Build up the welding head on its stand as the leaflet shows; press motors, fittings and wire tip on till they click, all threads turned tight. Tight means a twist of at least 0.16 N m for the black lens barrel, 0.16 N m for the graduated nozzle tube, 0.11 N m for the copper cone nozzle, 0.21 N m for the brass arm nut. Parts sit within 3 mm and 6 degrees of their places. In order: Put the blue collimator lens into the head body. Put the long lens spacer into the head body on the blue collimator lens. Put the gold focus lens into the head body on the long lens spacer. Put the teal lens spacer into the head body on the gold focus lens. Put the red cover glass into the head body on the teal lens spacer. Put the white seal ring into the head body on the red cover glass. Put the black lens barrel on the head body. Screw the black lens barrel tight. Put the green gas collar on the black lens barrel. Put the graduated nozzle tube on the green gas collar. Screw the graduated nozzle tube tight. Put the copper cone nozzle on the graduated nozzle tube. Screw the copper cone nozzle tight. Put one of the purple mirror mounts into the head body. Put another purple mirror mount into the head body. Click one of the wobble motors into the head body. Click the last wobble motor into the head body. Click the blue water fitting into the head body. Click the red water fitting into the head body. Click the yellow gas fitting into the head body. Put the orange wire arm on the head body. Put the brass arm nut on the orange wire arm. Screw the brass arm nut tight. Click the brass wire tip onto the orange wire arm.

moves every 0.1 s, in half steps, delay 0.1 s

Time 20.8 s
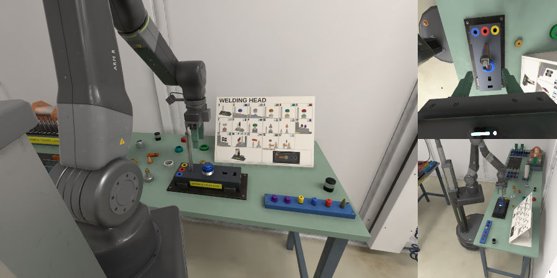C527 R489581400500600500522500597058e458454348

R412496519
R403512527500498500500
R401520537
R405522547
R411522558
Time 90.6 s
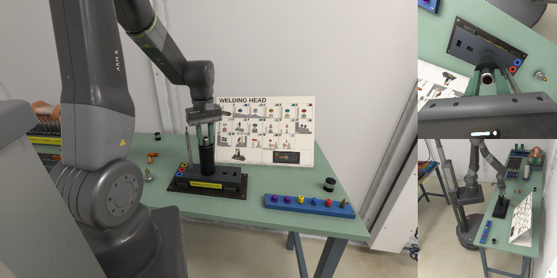C527 R497582398500600500403500477027e460455348

R498500502500556500500
R498500502500534500500
R498500502500518500500
hold
hold
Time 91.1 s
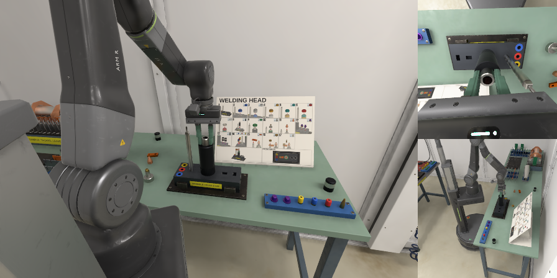C527 R496582398500600500401500516027e460455348

R498500502500500500510
R498500502500500500508
R498500502500498500500
hold
R500500498500494500500
R500498498500476500500
R500498498500450500500
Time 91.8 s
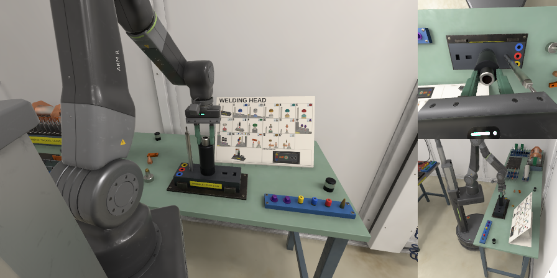C527 R496582399500600500401500514035e460455349

R498498498500422500500
R498500498500402500500
R500500500500394500500
R500500500500390500500
R500498498500390500500
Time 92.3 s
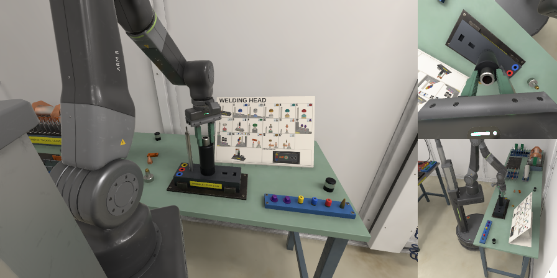C527 R497582399500600500418500442035e460455349

R498498498500392500500
R498498498500392500500
R498500498500392500500
R500500498500390500500
R500500498500390500500
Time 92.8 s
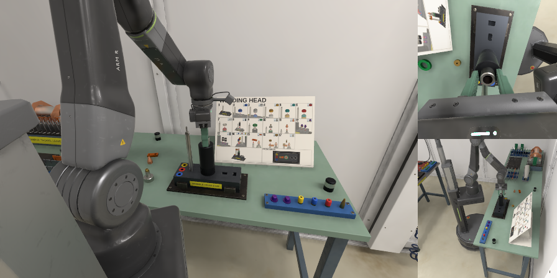C527 R496582399500600500509500400035e460455348

R500498500500392500500
R498498500500392500500
R498500498500392500500
R500500498500392500500
R500500498500390500500
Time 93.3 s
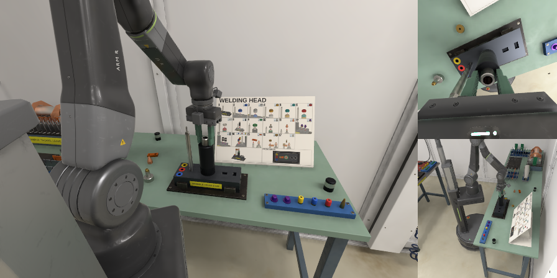C527 R496582399500600500591500458035e460455348

R498498500500390500500
R498498500500392500500
R500500498500392498500
R500500498500392498500
R498498498500394500500
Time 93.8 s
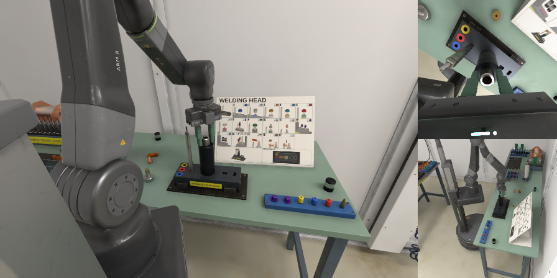C527 R497582399500600500582500558035e460455348

R500498498500410500500
R500500500500432500500
R498500500500456500500
R498500498500474500481
R500498498
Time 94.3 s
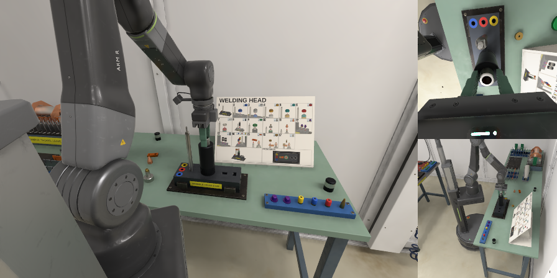C527 R496582399500600500521500598035e460455349

hold
hold
R498500500502500500500
hold
R498500500500504500500
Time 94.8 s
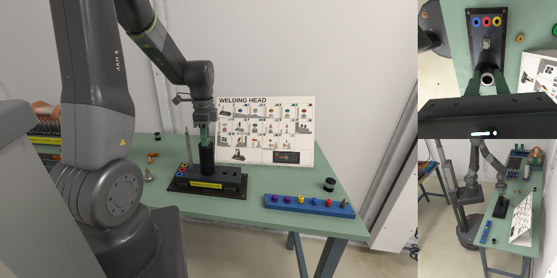C527 R496582399500600500516500599027e460455348

R498500500500524500500
R498500500500550500500
R498500500500578500500
R498500500500600500500
R498500500500608500500
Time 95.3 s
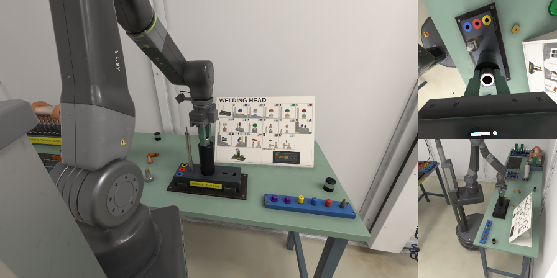C527 R496582399500600500550500587027e460455348

R498500500500610500500
R498500500500610500500
R498500500500610500500
R498500500500610500500
R498500500500610500500
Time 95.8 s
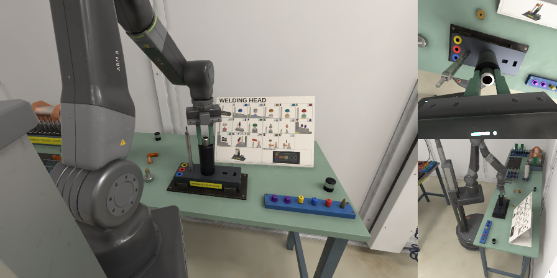C527 R497582399500600500600500502027e460455348

R498500500500610500500
R498500500500610500500
R498500500500610500500
R498500500500612500500
R498500500500612500500
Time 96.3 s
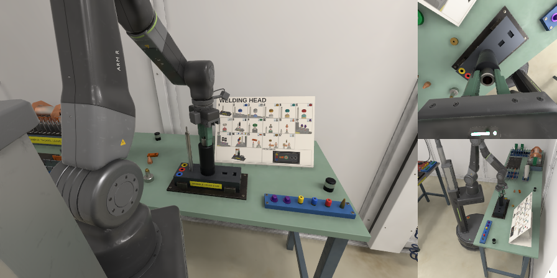C527 R497582399500600500552500414027e460455349

R498500500500610500500
R498500500500610500500
R498500500500610500500
R498500500500610500500
R498500500500610500500
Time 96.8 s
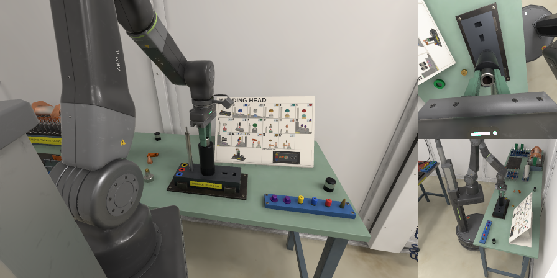C527 R497582399500600500452500413027e461455348

R498500500500610500500
R498500500500608500500
R498500500500590500500
R498500500500570500500
R498500500500546500500
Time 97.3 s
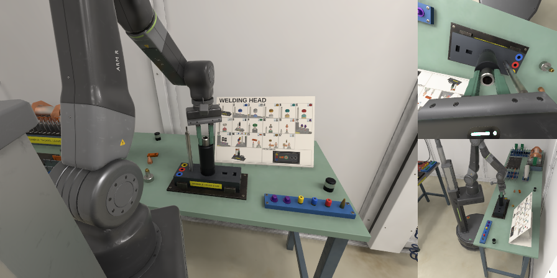C527 R497582398500600500400500491027e460455348

R498500502500526500500
R498500502500512500500
hold
R498500500500502500500
hold
hold
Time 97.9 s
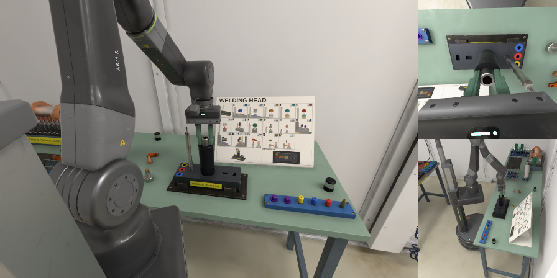C527 R496582398500600500401500515027e460455348

R498500502500500500510
R498500502500500500508
hold
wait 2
R500500498
R499498496500496500500
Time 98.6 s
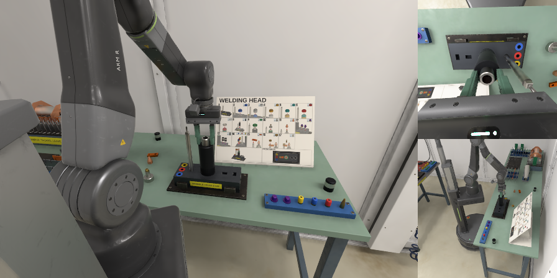C527 R496582399500600500401500516037e460455349

R500498498500476500500
R498500498500450500500
R498500498500422500500
R498500498500402500500
R500498500500394500500
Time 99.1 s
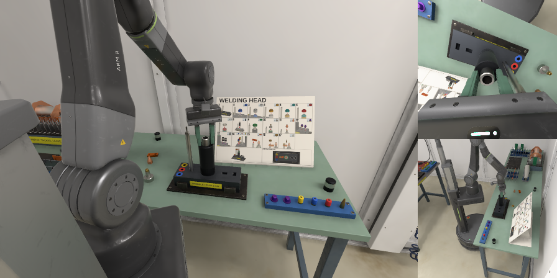C527 R496582399500600500405500469035e460455348

R500498500500392500500
R500500498500392500500
R498500498500390500500
R498500498500390500500
R500498498500392500500
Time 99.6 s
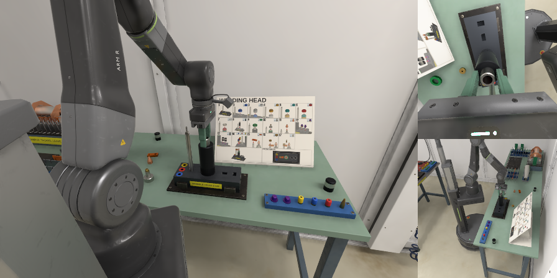C527 R496582399500600500478500402035e461455349

R500498500500392500500
R500500500500392500500
R498500498500392500500
R498500498500390500500
R498498498500390500500
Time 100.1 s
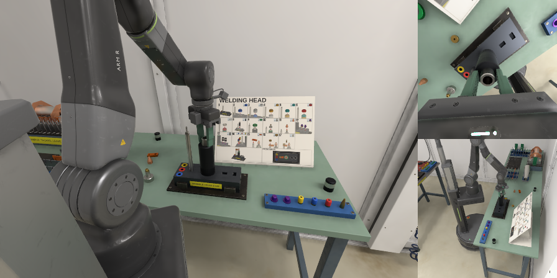C527 R496582399500600500573500432035e461455349

R500498498500392500500
R500500500502392500500
R500500500502392500500
R498498498500392500500
R498498498500390500500
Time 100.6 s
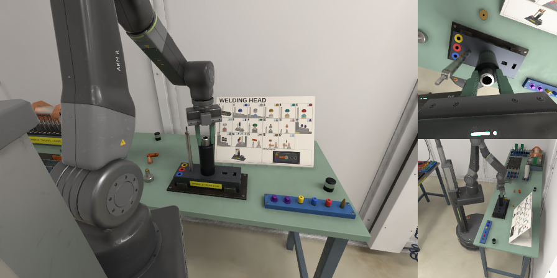C527 R497582399500600500596500529035e461455349

R500500498500390498500
R500500498500394498500
R498500498500412500500
R498498500500432500500
R500498500500456500500
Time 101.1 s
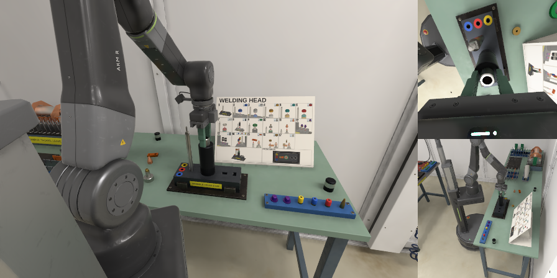C527 R496583399500600500533500594035e460455349

R500500498500474500481
R500500498
hold
hold
hold
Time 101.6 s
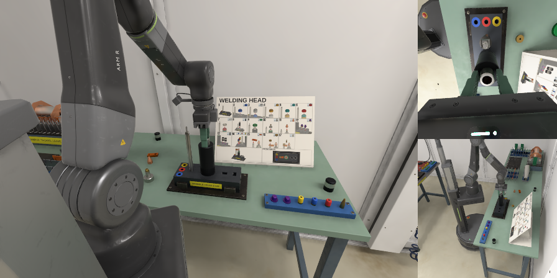C527 R497582399500600500516500599028e461455349

hold
R498498500500504500500
R498498500500524500500
R498498500500548500500
R498498500500576500500
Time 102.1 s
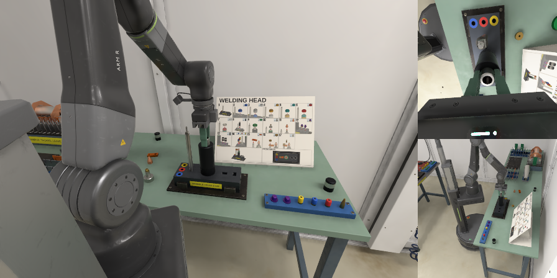C527 R497582399500600500529500596027e460455349

R498498500500598500500
R498498500500606500500
R498498500500606500500
R498498500500606500500
R498498500500608500500
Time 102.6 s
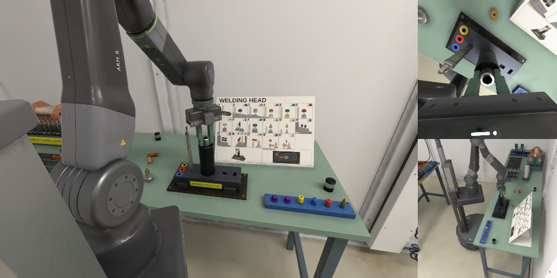C527 R497583399500600500594500534027e461455349

R498498500500608500500
R498500500500606500500
R498500500500606500500
R498500500500608500500
R498500500500608500500
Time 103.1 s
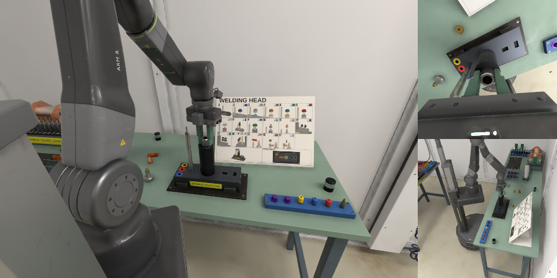C527 R496583399500600500579500438027e461455349

R498500500500606500500
R498500500500606500500
R498500500500608500500
R498500500500608500500
R498500500500606500500
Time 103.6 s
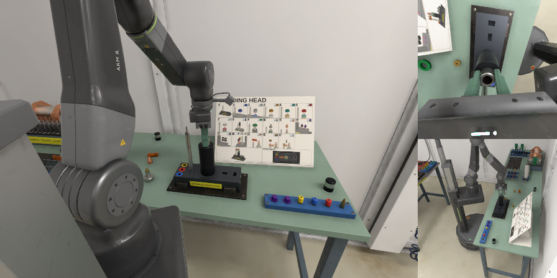C527 R496583399500600500488500401027e460455349

R498500500500606500500
R498500500500604500500
R498500500500596500500
R498500500500584500500
R498500500500570500500
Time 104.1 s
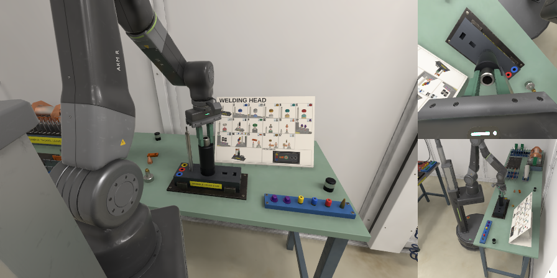C527 R497583399500600500413500451027e460455349

R500500500500560500500
R500500498500548500500
R500500498500536500500
R500498498500520500500
hold
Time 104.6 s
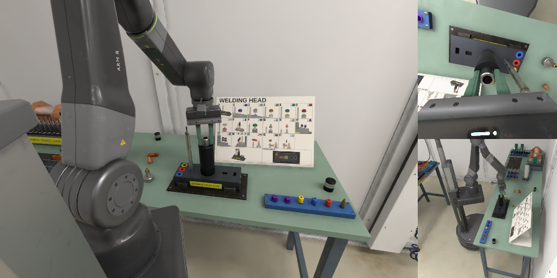C527 R497583399500600500400500494027e461455349

hold
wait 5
R500498498500514500500
R500498498500528500500
R500498498500522500500
hold
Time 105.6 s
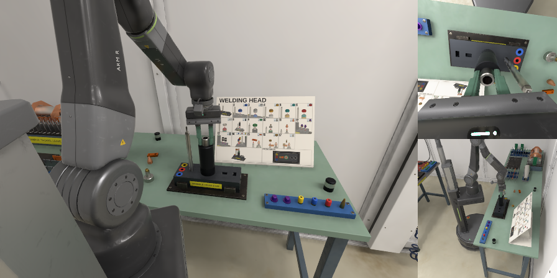C527 R496583399500600500400500504027e461455349

hold
R500498500500502500510
hold
hold
hold
R498496498
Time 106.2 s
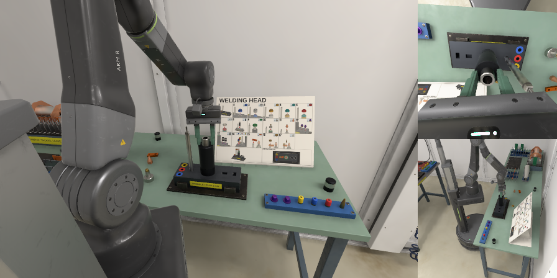C527 R497583399500600500400500508037e461455349

R498484498
R498470498
R500456502
R500448510500494500527
R502452534500478500500
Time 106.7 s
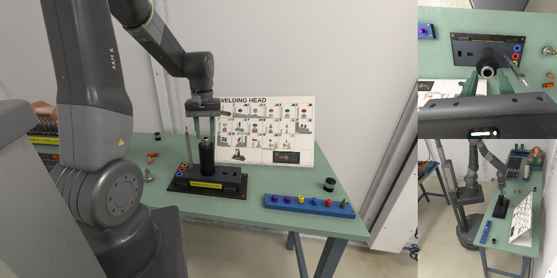C527 R497575399500600500400500508037e459453344

R504466562500460500500
R499496580500450500500
R493522583500446500500
R488540584500446500500
R483550583502446500500
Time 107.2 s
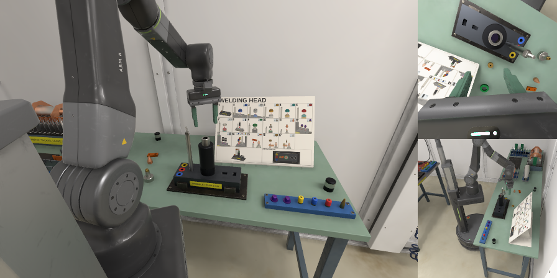C527 R497573418500600500406500466064e460456353

R479556581502444500500
R479558579502444500500
R479562579500446500500
R481562581500448500500
R485564580502452502500
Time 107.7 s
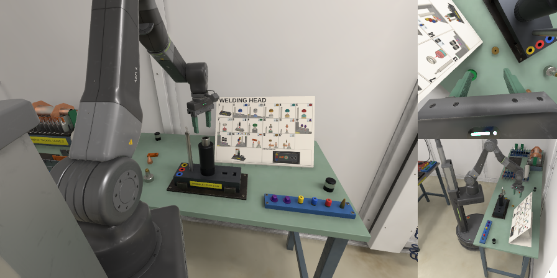C527 R492589441500600499436499423064e462468377

R490566577502454502500
R498568574502458500500
R501568569502464500500
R500564555502472500500
R501556538502480500500
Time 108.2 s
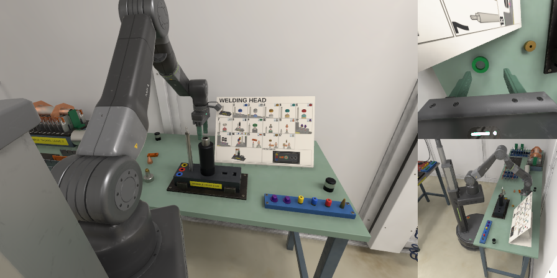C527 R491608463500600499471499404064e463486398

R500542520502490500500
R499526506502496500500
R498510500
hold
hold
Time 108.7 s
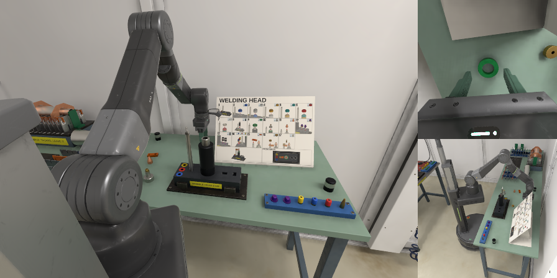C527 R491617467500600500478500402064e464494405

R499510496
R497524494
R497534496
R497536496
R497528496
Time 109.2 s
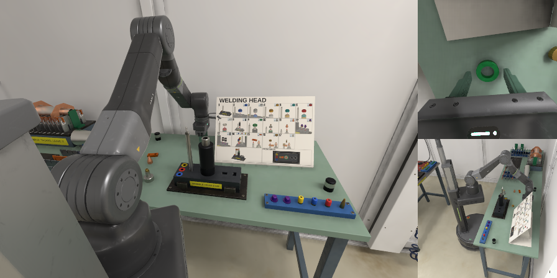C527 R491623466500600500478500402064e464497407

R498516498
R500506498
hold
hold
R498498498500500500476
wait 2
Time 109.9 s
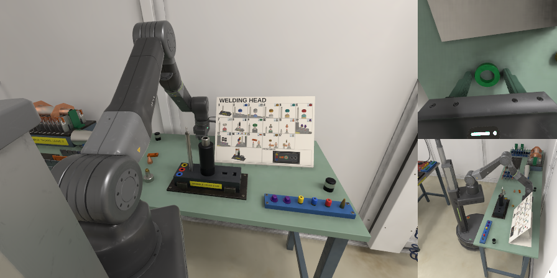C527 R491627466500600500478500402064e465500409

hold
hold
hold
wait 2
R499482496
R499464494
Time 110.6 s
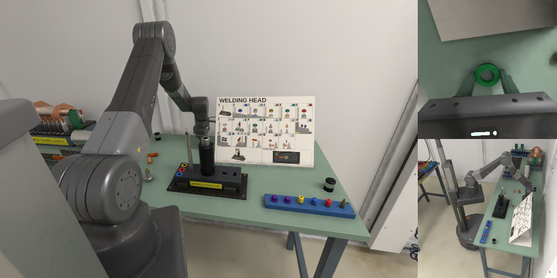C527 R491626466500600500478500402049e465500409

R500440478
R500422457
R501414441
R501416431
R502418424
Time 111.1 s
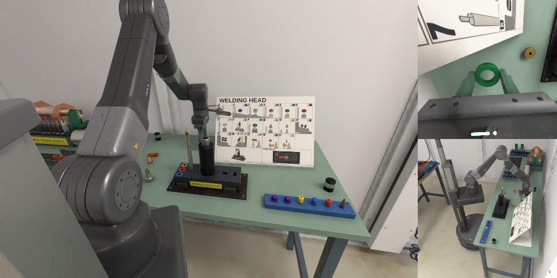C527 R491608456500600501478501402049e464486398

R505420422
R507424421
R509426419
R509428417498502500500
R510430415
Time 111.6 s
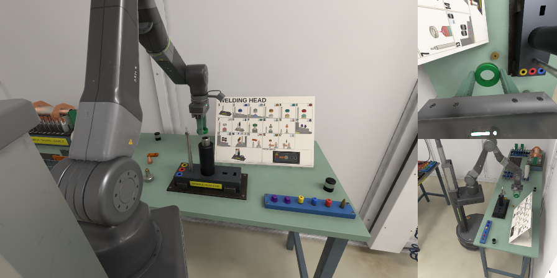C527 R493587435500600501478501402049e462467376

R510432415
R509436411
R511446406
R513462406
R513492418
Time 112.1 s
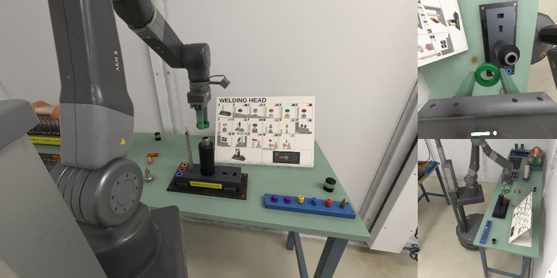C527 R495570408500600501477500403049e458454345

R510518435500498500500
R505526462
R501522485
R497514496
R498504500
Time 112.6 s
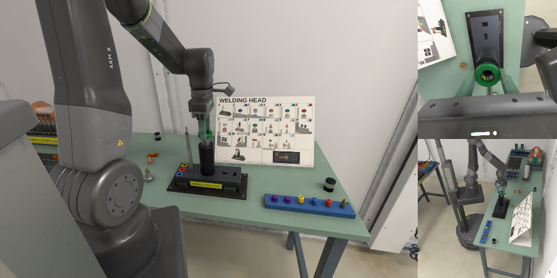C527 R497575398500600500478500402049e458453342

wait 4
R498500500
hold
hold
hold
R500504498
R500512498
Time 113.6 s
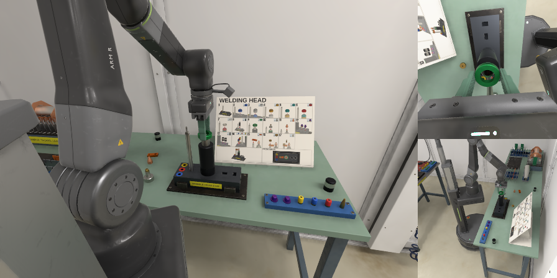C527 R497575399500600500478500402049e458453343

R500516498
R500518500
R498520500
R498520498
R500518498
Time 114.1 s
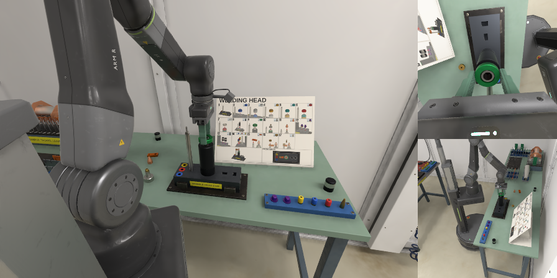C527 R497580399500600500478500402049e460454346

R500516500
hold
hold
R498502498500500500510
hold
hold
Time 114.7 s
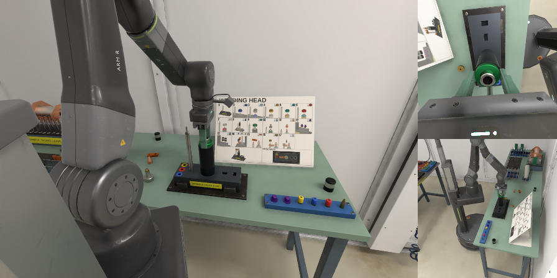C527 R497583399500600500478500402049e461455349

hold
hold
hold
R500496500
R500484500
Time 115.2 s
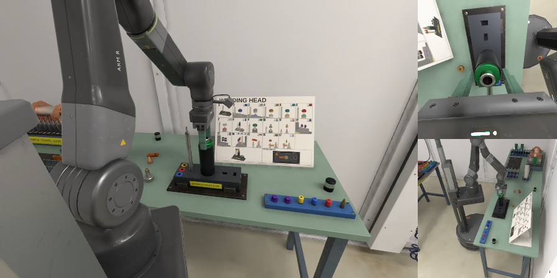C527 R497583399500600500478500402059e461455349

R496468499500498500495
R480450504500490500500
R463438509500478500500
R441442511500462500500
R425456512500448500500
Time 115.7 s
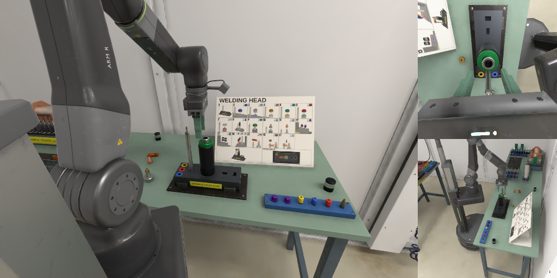C527 R491571400500600500490500400054e457453341

R423480504500442500500
R428502495500438500500
R433516488500436500500
R436522486500436502500
R441526489498436502500
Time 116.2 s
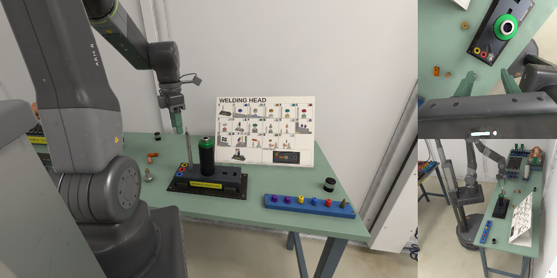C527 R471569401501600500547500412054e451451333

R446530494500436500500
R449534498500438500500
R452534503500438502500
R455536511500436502500
R458538514500436500500
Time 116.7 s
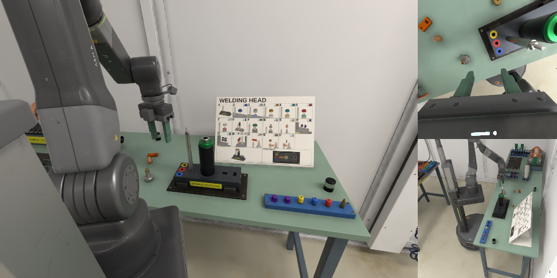C527 R457578401500600500589500455054e448452337

R460540516500438500500
R460540516500438502500
R458542516500436502500
R458542514500436500500
R457544510500438500500
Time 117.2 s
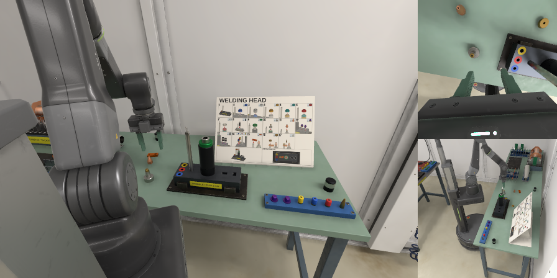C527 R445590405500600500599500515054e442455351

R457548508500440500500
R461552508500446500500
R469552506500456502500
R482540503500474502500
R494526501502490500500
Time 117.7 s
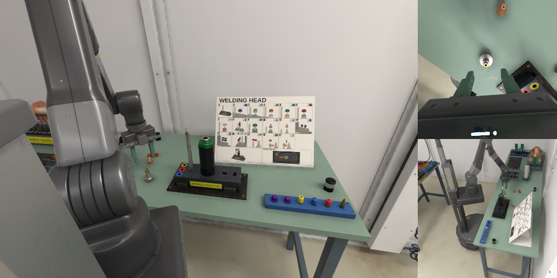C527 R435604408500600499580500560054e433462365

R500512498
R502502498500500502500
hold
R500498498500500500500
hold
